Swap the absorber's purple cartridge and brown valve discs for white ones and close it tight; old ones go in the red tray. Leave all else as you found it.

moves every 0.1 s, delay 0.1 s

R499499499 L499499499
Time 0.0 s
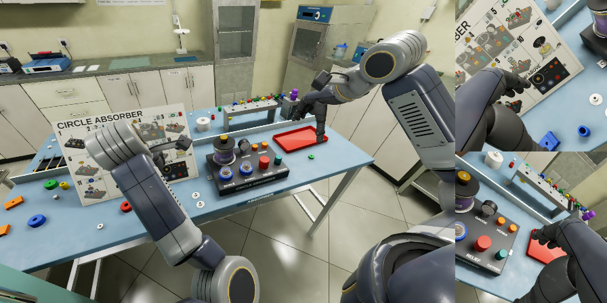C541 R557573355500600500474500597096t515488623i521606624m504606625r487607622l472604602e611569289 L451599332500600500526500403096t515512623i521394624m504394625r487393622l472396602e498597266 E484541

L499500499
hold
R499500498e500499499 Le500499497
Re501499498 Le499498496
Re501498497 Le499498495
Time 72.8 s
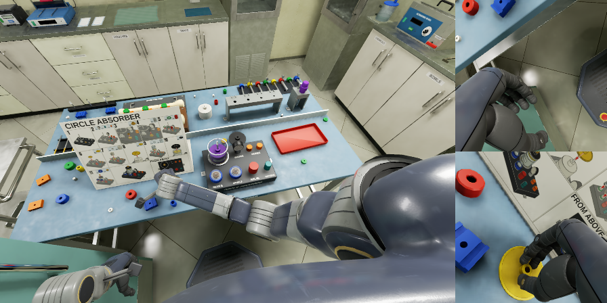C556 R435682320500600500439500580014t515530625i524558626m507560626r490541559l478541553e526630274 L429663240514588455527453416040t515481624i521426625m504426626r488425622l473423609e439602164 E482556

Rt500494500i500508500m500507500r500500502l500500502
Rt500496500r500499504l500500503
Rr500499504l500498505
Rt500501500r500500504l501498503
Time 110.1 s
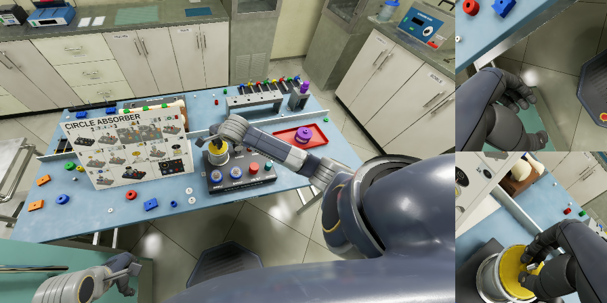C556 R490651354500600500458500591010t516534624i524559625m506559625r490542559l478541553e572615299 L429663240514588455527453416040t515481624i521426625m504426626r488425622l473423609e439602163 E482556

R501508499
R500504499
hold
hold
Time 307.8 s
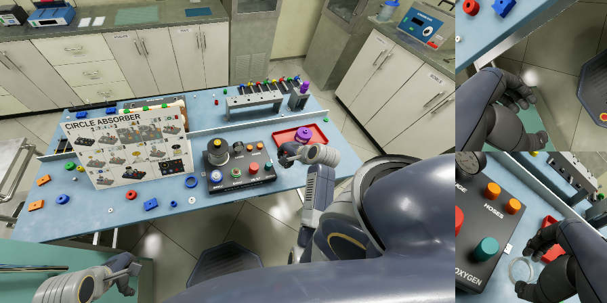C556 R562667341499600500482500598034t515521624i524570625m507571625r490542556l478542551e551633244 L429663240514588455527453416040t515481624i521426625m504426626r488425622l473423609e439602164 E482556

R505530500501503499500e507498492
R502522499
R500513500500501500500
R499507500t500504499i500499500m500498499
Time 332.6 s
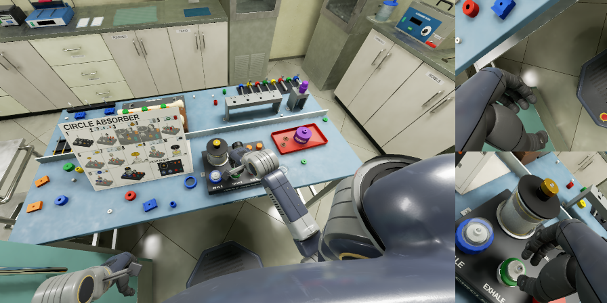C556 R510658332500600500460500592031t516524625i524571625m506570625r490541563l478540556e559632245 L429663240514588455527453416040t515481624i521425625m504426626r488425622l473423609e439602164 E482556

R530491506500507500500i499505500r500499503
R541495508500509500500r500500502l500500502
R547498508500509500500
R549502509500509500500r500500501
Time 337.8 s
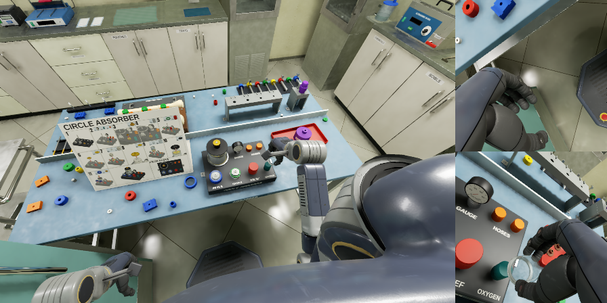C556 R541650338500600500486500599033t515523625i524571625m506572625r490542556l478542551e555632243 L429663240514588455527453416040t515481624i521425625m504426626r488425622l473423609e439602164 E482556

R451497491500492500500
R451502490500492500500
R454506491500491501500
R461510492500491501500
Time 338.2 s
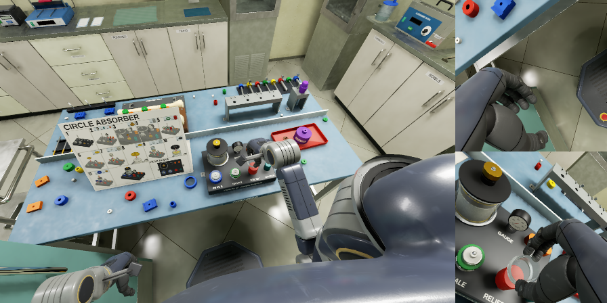C556 R520650334500600500474500597033t516523625i524571625m506572625r490542556l478542551e556633246 L429663240514588455527453416040t515481624i521425625m504426626r488425622l473423609e439602164 E482556

R470513494500492500500
R481513496500494500500
R491511498500496501500
R497507498
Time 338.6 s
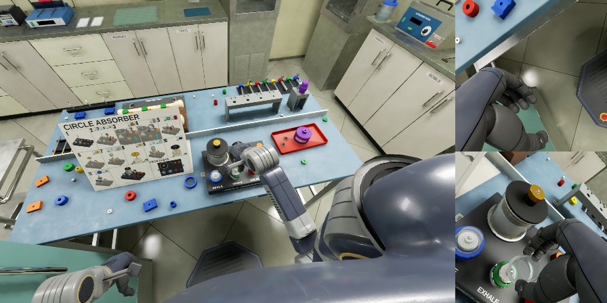C556 R508655332500600500464500593033t516523625i524571625m506572625r490542556l478542551e557633247 L429663240514588455527453416040t515481624i521425625m504426626r488425622l473423609e439602164 E482556

hold
hold
hold
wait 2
R501500500
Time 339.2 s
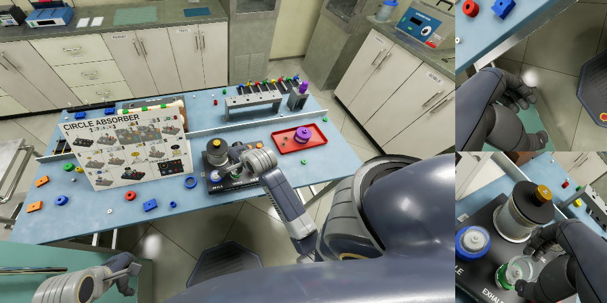C556 R508656332500600500463500593033t516523625i524571625m506572625r490542556l478542551e558632246 L429663240514588455527453416040t515481624i521425625m504426626r488425622l473423609e439602164 E482556

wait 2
R501499500
hold
R501501499
R501507499
R501513498
R501514498
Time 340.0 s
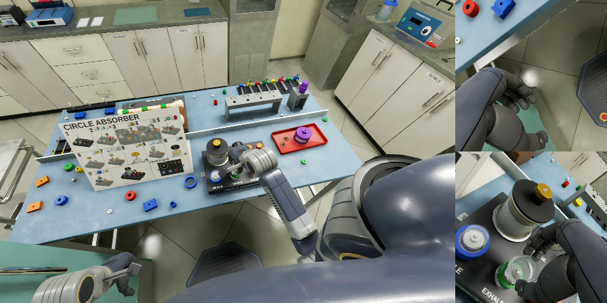C556 R508658332500600500463500593033t516523625i524571625m506572625r490542556l478542551e559632245 L429663240514588455527453416040t515481624i521425625m504426626r488425622l473423609e439602164 E482556

R501512499e508498499
R500509500e507498500
R500507500e504499500
R500504500
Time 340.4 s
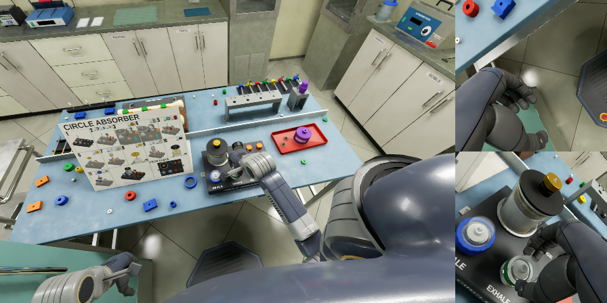C556 R508664332500600500463500593033t516523625i524571625m506572625r490542556l478542551e561632245 L429663240514588455527453416040t515481624i521425625m504426626r488425622l473423609e439602164 E482556

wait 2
R501500499t500506499i499497500m500496499
Rt500502500i500499500m500499500
R501500499500501500500t500499500i500501500m500501500
R500499500t500498500i500502500m500502500
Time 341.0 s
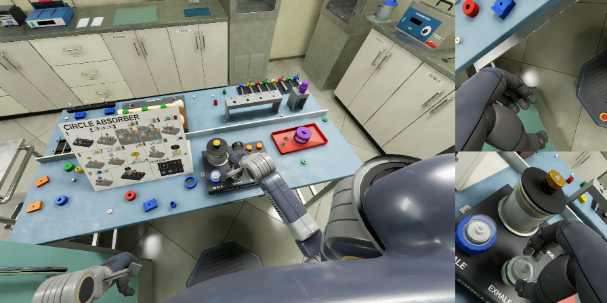C556 R508664332500600500463500593035t515522625i524572625m506572625r490542556l478542551e562631245 L429663240514588455527453416040t515481624i521425625m504426626r488425622l473423609e439602164 E482556

R500493500t500497500i500503500m500503500
R500484500t500501500i500500499m500500499
R498473499500499500500t500495500i500504500m500504500r500499502l500499501
R495467499500496500500t500488499i500512500m500511500r501497503l500500503
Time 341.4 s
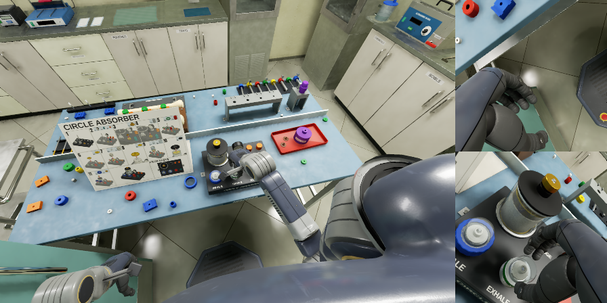C556 R508659332500600500464500593038t515521625i524574625m506574625r490542556l478542551e559632246 L429663240514588455527453416040t515481624i521425625m504426626r488425622l473423609e439602164 E482556

R488468498500491500500i500510500r500499506l500499503
R479474498500487500500i500506500r500499504l501498506
R467485497500485500500t500498500r500500503
R458496496500484500500r500500502l500500503
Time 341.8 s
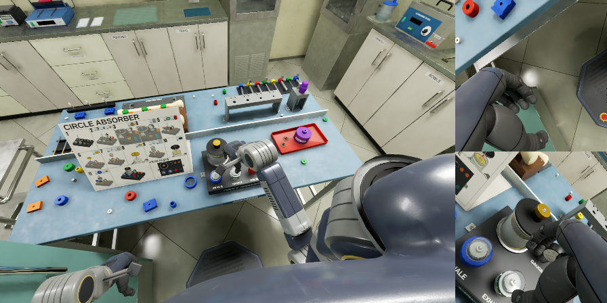C556 R501647331499600500450499587061t515509624i524585625m507585625r490540562l478540556e548634252 L429663240514588455527453416040t515481624i521425625m504426626r488425622l473423609e439602164 E482556

R453506495500484500500r500500502l500500502
R453514494500484500500r500500502
R454521494500484500500r500500502
R456525495500484500500r500500502
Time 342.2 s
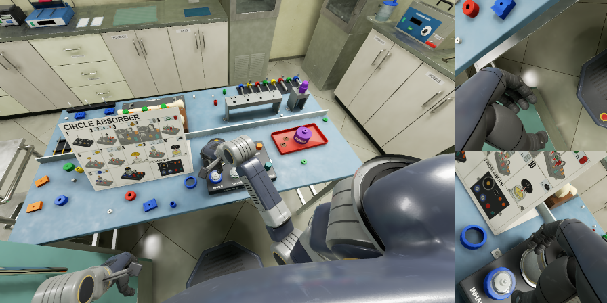C556 R481651329500600500431500572061t515509624i524585625m507585625r490540564l478540559e540634257 L429663240514588455527453416040t515481624i521425625m504426626r488425622l473423609e439602164 E482556

R460529496500484501500
R464532496500484501500
R472531497501484501500
R481528497501484501500
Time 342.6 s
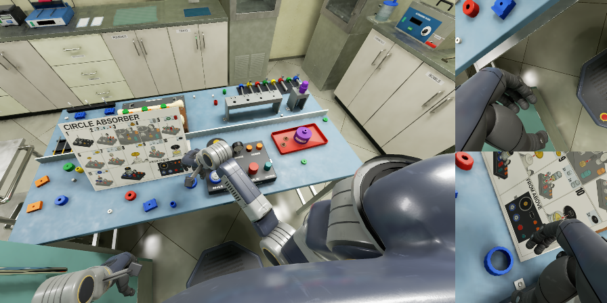C556 R463664327501600499415501553061t515509624i524585625m507585625r490540566l478540559e534633260 L429663240514588455527453416040t515481624i521425625m504426626r488425622l473423609e439602164 E482556

R490522498500488501500
R496515499500492501500
R500507500
hold
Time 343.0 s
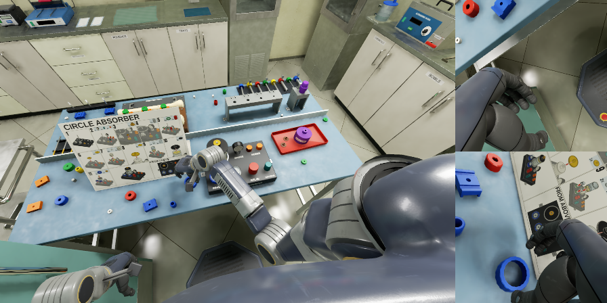C556 R459673327500600500407500538061t515509624i524585625m507585625r490540566l478540559e532633261 L429663240514588455527453416040t515481624i521425625m504426626r488425622l473423609e439602164 E482556

R502500499500500500500
hold
R501501499
R501506499
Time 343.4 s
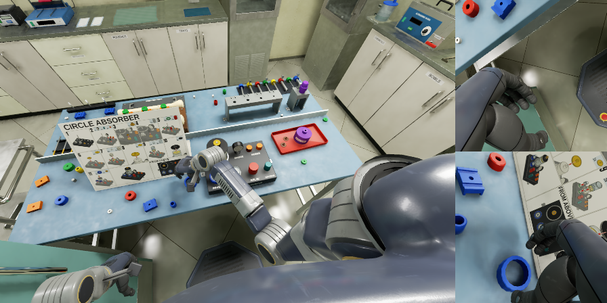C556 R459673327500600500407500538061t515509624i524585625m507585625r490540566l478540559e532633261 L429663240514588455527453416040t515481624i521425625m504426626r488425622l473423609e439602164 E482556

R501511499
R501514499
R501514500
R501512499
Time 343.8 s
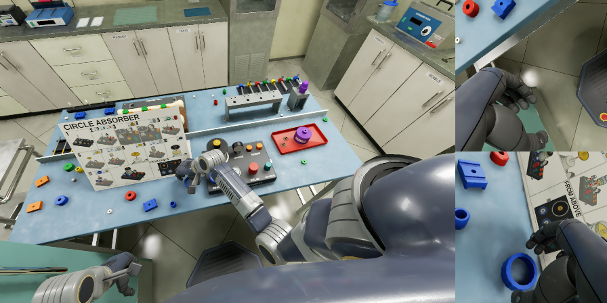C556 R459679327500600500407500538061t515509624i524585625m507585625r490540566l478540559e533633261 L429663240514588455527453416040t515481624i521425625m504426626r488425622l473423609e439602164 E482556

R501507499t500505500i500495500m500496500
R501503499i500494500m500495500
Rt500505500i500495500m500495500
Rt500504500i500495500m500495500
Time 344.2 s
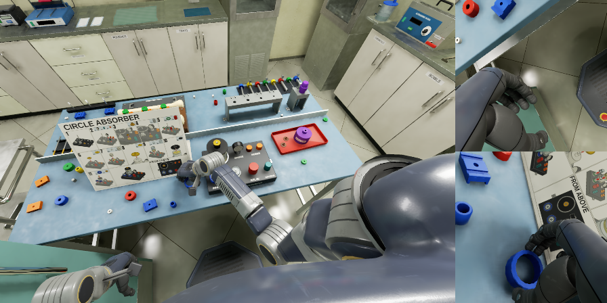C556 R459681327500600500407500538052t515513624i524580625m507580625r490540566l478540559e533633261 L429663240514588455527453416040t515481624i521425625m504426626r488425622l473423609e439602164 E482556

Rt500499500i500499500m500495500
Rt500501500m500499500
R501500500t500508500i499498500m500499500r500500499l501500499
Rt501514499i499495500m500497499r500500497l501500497
Rt501514498i499494499m500495498
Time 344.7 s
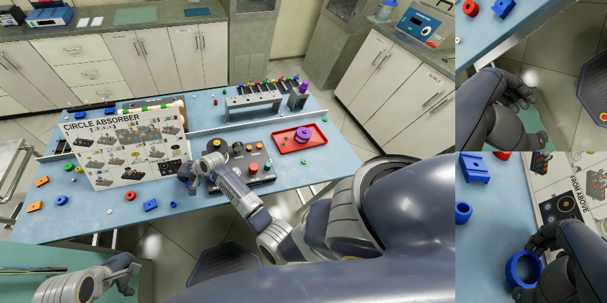C556 R459681327500600500407500538050t515515625i523579625m507579625r490540565l479540558e533633261 L429663240514588455527453416040t515481624i521425625m504426626r488425622l473423609e439602164 E482556

Rt501513498i500492499m500492498r500500497l501500498
Rr500500497l500500498
R500498499t500513498l500500498
R500492499r500500497l500500498
R501483499
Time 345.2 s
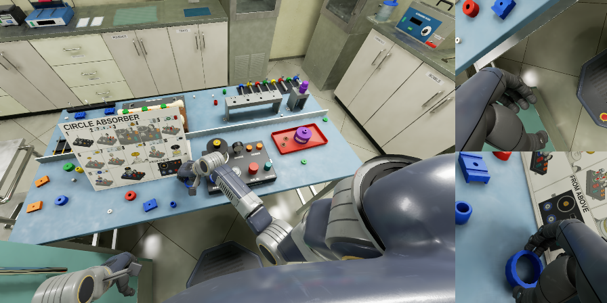C556 R459681327500600500407500538049t515515624i524578625m507578625r490540561l479540555e533633261 L429663240514588455527453416040t515481624i521425625m504426626r488425622l473423609e439602164 E482556

R505471500r500501497l500501498e496499499
R510461501500499500500e495499499
R520457501500498500500
R530458503500497500500t501514498m499494499r500501499l500501498
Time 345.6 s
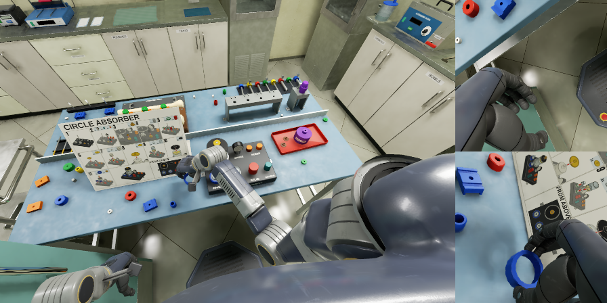C556 R462667327500600500407500537049t515515624i524578625m507578625r490540558l478541552e533633260 L429663240514588455527453416040t515481624i521425625m504426626r488425622l473423609e439602164 E482556

R539464504500496500500
R545471504499497499500
R549479505499497499500m500493499r499501499
R551485505500496500500
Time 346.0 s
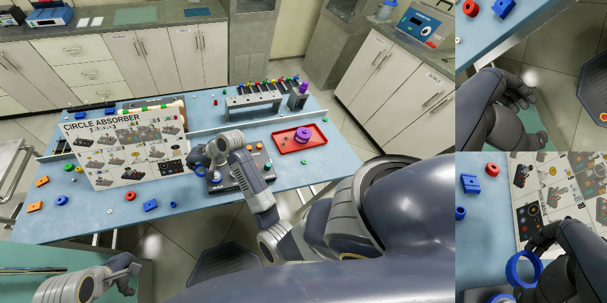C556 R479652329500600500405500533049t515515624i524578625m506578625r490541557l478541551e534633261 L429663240514588455527453416040t515481624i521425625m504426626r488425622l473423609e439602164 E482556

R552492505500497500500
R551499505499497500500
R544507504499497500500
R534512503500497499500
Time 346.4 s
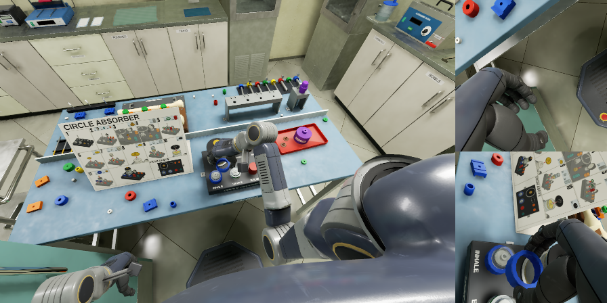C556 R501650331499600500404499528049t515515624i524578625m506578625r490542556l478542551e537634261 L429663240514588455527453416040t515481624i521425625m504426626r488425622l473423609e439602164 E482556

R521514502500497499500
R509513500
R503508500
hold
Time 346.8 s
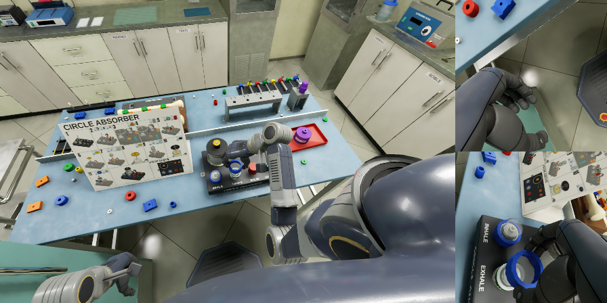C556 R508656332500600500403500525049t515515624i524578625m506578625r490542556l478542551e539634259 L429663240514588455527453416040t515481624i521425625m504426626r488425622l473423609e439602164 E482556

hold
hold
R499509499499500494500
R497517499498500490500
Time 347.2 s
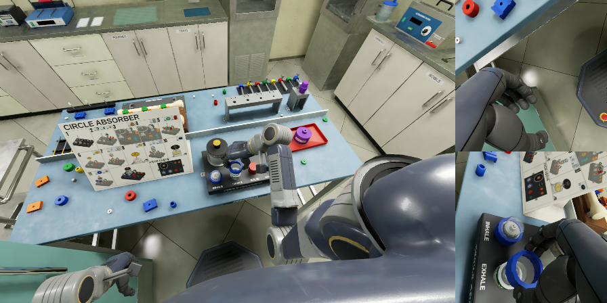C556 R508658332504600499403504525049t515515624i524578625m506578625r490542556l478542551e538634260 L429663240514588455527453416040t515481624i521425625m504426626r488425622l473423609e439602164 E482556

R497517499499500493500
R499512499t502514498i499493499r500501500
R502507499
R503503499
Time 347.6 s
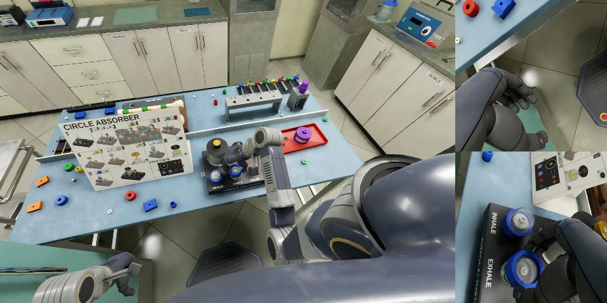C556 R508663332510599498404510525049t516515624i524578625m506578625r490543556l478542551e539634259 L429663240514588455527453416040t515481624i521425625m504426626r488425622l473423609e439602164 E482556

R503501499
R503500499
R502500499500500501500
R501501499500500502500
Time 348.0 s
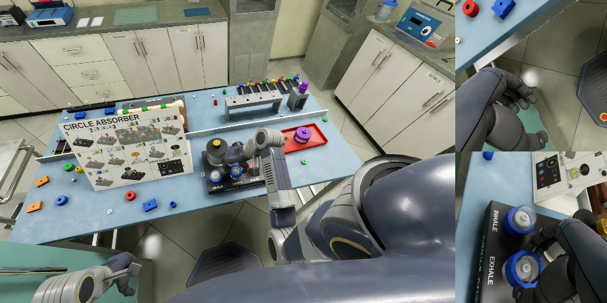C556 R509664332509600498404509525049t516515624i524578625m506578625r490543556l478542551e539634258 L429663240514588455527453416040t515481624i521425625m504426626r488425622l473423609e439602164 E482556

R500501499501500503500
R500501500501500503500
R499502500501500502500
hold
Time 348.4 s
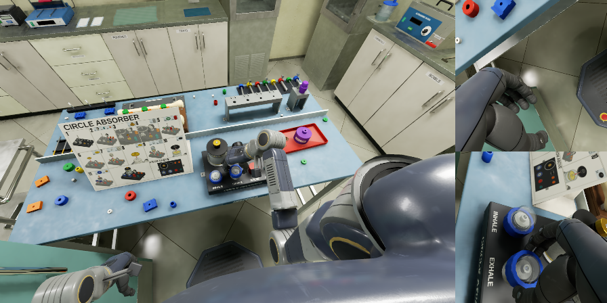C556 R508664332505600499403505525049t516515624i524578625m506578625r490543556l478542551e540634257 L429663240514588455527453416040t515481624i521425625m504426626r488425622l473423609e439602164 E482556

R500502499
R501502499
R502501499
R502501499500500501500
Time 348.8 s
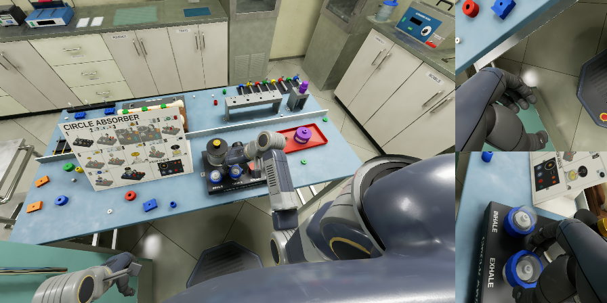C556 R508665332505600499403505525049t516515624i524578625m506578625r490543556l478542551e541634257 L429663240514588455527453416040t515481624i521425625m504426626r488425622l473423609e439602164 E482556

Rt500514498
R501501499500500501500
R501501499500500502500
R501501499501500503500
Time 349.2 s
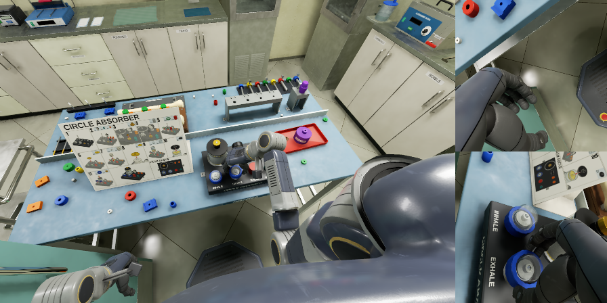C556 R508666332503600499403503525049t515515624i524578625m506578625r490543556l478542551e541634256 L429663240514588455527453416040t515481624i521425625m504426626r488425622l473423609e439602164 E482556

R500502500501500503500
R500503500501500503500
R500503499
R501503499
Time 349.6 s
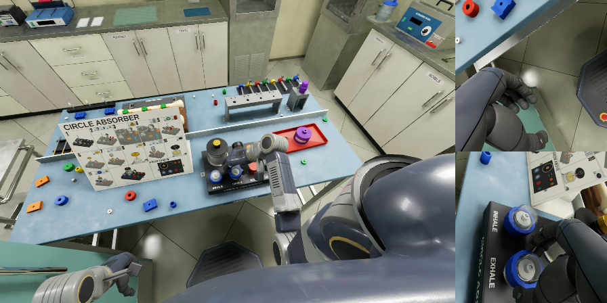C556 R508667332500600501403500525049t515515624i524578625m506578625r490543556l478542551e542634255 L429663240514588455527453416040t515481624i521425625m504426626r488425622l473423609e439602164 E482556

hold
hold
R500500500500501500500
R500500500499505500500
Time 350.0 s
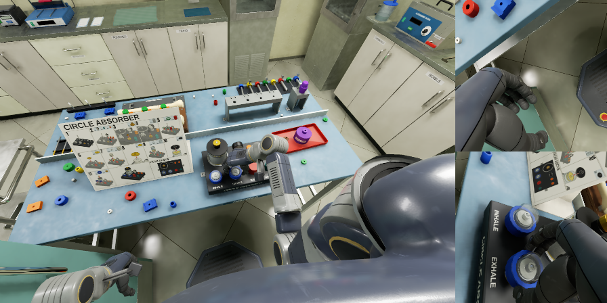C556 R508668332500600500403500525049t515514624i524578625m506578625r490543556l478542551e543634255 L429663240514588455527453416040t515481624i521425625m504426626r488425622l473423609e439602164 E482556

R500500500499521499500
R500500500500539499500
R501500499501545500500
R501500499501543501500
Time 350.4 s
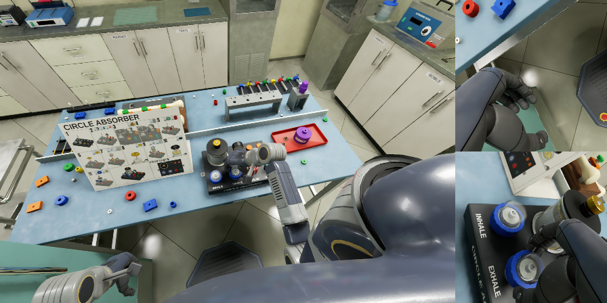C556 R508668332501600500425501567049t515514624i524578625m506578625r490543556l478542551e553633246 L429663240514588455527453416040t515481624i521425625m504426626r488425622l473423609e439602164 E482556

R501501499500541500500
R501501499500541500500
R500501499500541500500
R500501500500544500500
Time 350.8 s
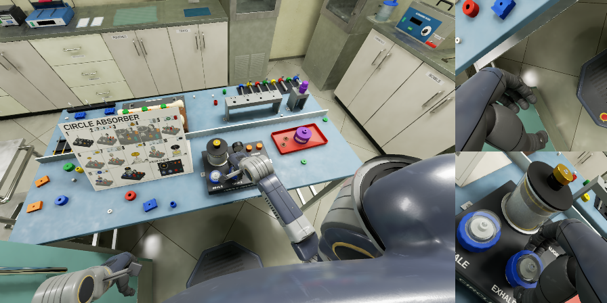C556 R508668332500600500477500597049t514515624i524578625m506578625r490543556l478542551e558632243 L429663240514588455527453416040t515481624i521425625m504426626r488425622l473423609e439602164 E482556

R501501500500547500500
R501501500500549500500
R501501500499552500500
R501501500499554500500
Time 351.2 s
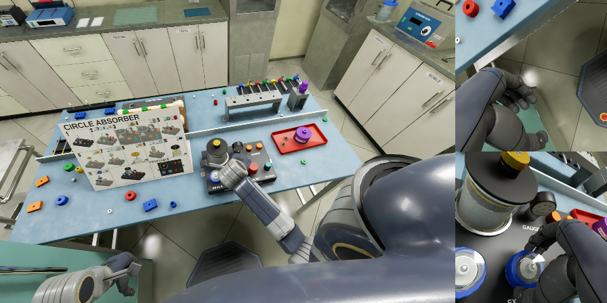C556 R508668332500600500548500588049t514515624i524578625m506578625r490543556l478542551e549634253 L429663240514588455527453416040t515481624i521425625m504426626r488425622l473423609e439602164 E482556

R501501500499554500500
R501500499500544500500t501507500i499496500m500496500
R501500499500524500500t500501500i500499500m500499500
R501500499499508500500t500499500i500501500m500501500
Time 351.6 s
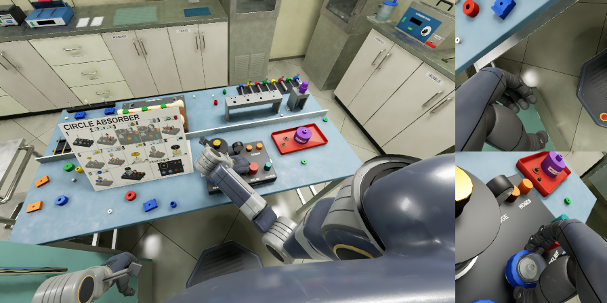C556 R508668332500600501590499544050t514514624i524578625m506579626r490543556l478542551e537633263 L429663240514588455527453416040t515481624i521425625m504426626r488425622l473423609e439602163 E482556

R501500499499502500500t500498500i500503500m500503500
R501500499500491500500t500497500i500504500m500504500
R500500500500470501500t500497500
R501500500500453501500r500499502l500499501
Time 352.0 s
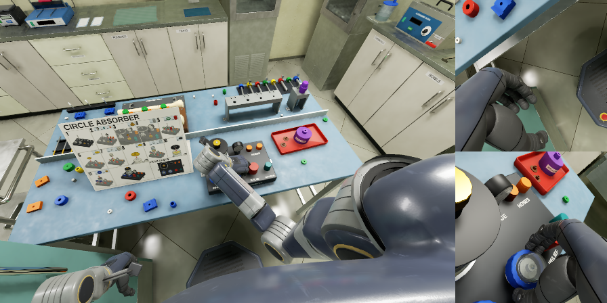C556 R508668332500600500580500560057t514511624i524582625m506583626r490543556l478542551e540634261 L429663240514588455527453416040t515481624i521425625m504426626r488425622l473423609e439602164 E482556

R501499499500447500500r500499504l501498505
R501499498500446500500t501500500l500499504
R500499499500447501500r500499506
R500499500501449501500r500499505l501499504e525494477
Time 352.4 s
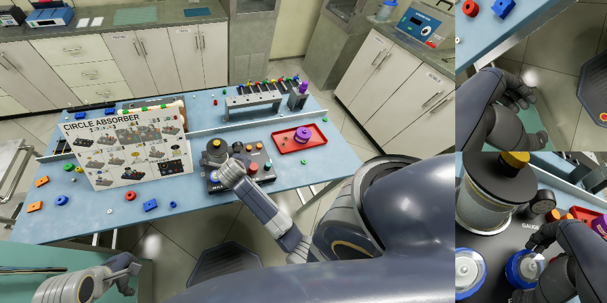C556 R508668332500600499513501599058t515510624i524583625m506583626r490541561l478540555e554633247 L429663240514588455527453416040t515481624i521425625m504426626r488425622l473423609e439602164 E482556

R501499500501454501500r500499505l501499504
R501499500501457501500r500500502l501499504
R501499501501459501500r500500501
R501500500500459500500l500500501
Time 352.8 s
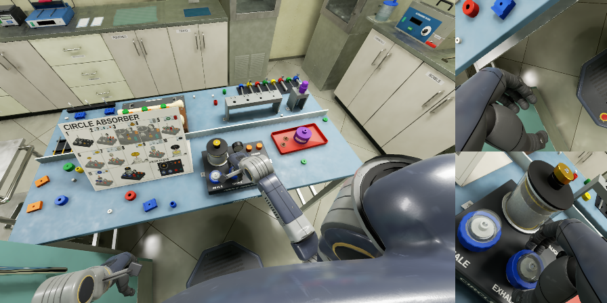C556 R508668332500600500449501586058t515510624i524583625m506583626r490540566l479539559e557632243 L429663240514588455527453416040t515481624i521425625m504426626r488425622l473423609e439602164 E482556

R500500500500457500500
R499499500500455501500
R499499500500453501500
R500500500501450500500
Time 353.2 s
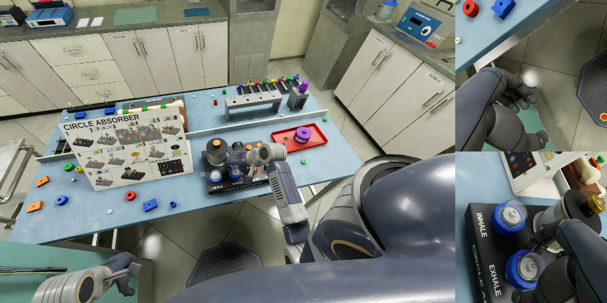C556 R508668332500600499407500537058t515510624i524583625m506583626r490540566l479539560e545634253 L429663240514588455527453416040t515481624i521425625m504426626r488425622l473423609e439602164 E482556

R500500500501448500500
R500499499500446500500
R501499499500447499500t500503500i500497500m500497500e473488547
R502499500500465499500t500505500i500495500m500495500
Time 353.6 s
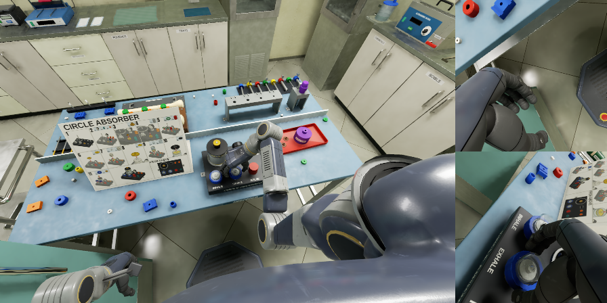C556 R508668332500600500408500460057t515511624i524582625m506583626r490540566l479539560e531631272 L429663240514588455527453416040t515481624i521425625m504426626r488425622l473423609e439602163 E482556

Rt500505500i500495500m500495500
R501500498t500505500i500495500m500494500
R501500498500503500500t500499500i499500500m500494500
R501500499500520500500t500504500i499499500m500498499
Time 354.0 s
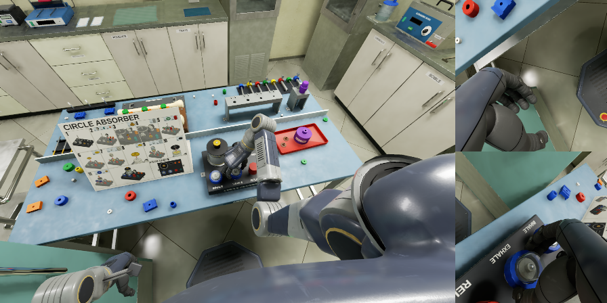C556 R508668332500600500413500451050t515513624i524578625m506577626r490540566l479539560e530630275 L429663240514588455527453416040t515481624i521425625m504426626r488425622l473423609e439602163 E482556

R501501499500540499500t501510499i499496499m500497498r500500498l500501498
R501500499500550500500t502515498i500494499m500495498r500500497l501500497
R501500499500553500500r500500497l501501497
R501500499500551500500t503514499i500494500m500494499r500500497l501501497
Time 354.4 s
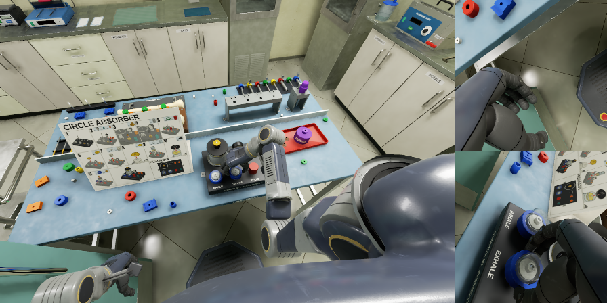C556 R508668332501600499401501517048t514514624i524578625m507578625r490540563l479539557e539634258 L429663240514588455527453416040t515481624i521425625m504426626r488425622l473423609e439602163 E482556

R501499499501548501500m499493499r500500497
R500500499501546501500r500500497l500500498
R500500498501543500500
R500500498500541500500t502513498i499492499r500501497l500500498
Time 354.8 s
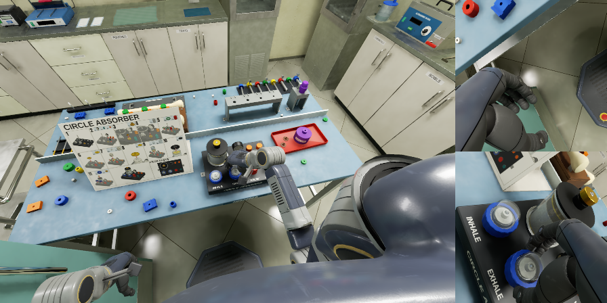C556 R508668332500600500434501575048t515515625i524579626m506578625r490540560l479540554e556632245 L429663240514588455527453416040t515481624i521425625m504426626r488425622l473423609e439602164 E482556

R499500499500542500500
R499500499500542500500r500501497l500501498
R499500499501544500500
R499500499501547500500
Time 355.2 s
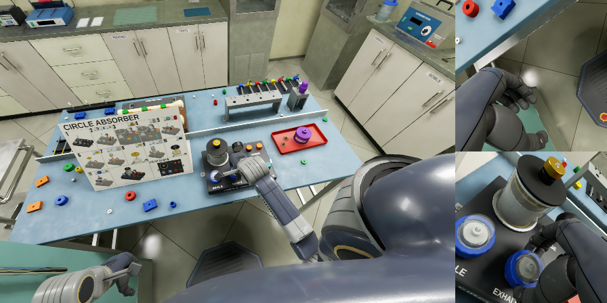C556 R508668332500600499492500600048t515515624i523578625m506578625r490542557l478541552e558632245 L429663240514588455527453416040t515481624i521425625m504426626r488425622l473423609e439602164 E482556

R499500499500550499500r500501499l500501499
R499500500500552499500
R499500500500553500500
R499500500500554500500
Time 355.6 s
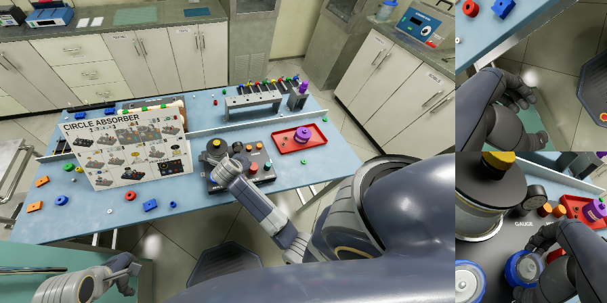C556 R508668332499600500563500578048t515515624i523578625m506577625r490542556l478542551e545634256 L429663240514588455527453416040t515481624i521425625m504426626r488425622l473423609e439602164 E482556

R499499500500546499500t502508499i500496499m500496499
R499499500500526499500t500501500i500499500m500499500
R500499500499510500500t500499500i500501500m500501500
Rt501497500i500502500m500502500
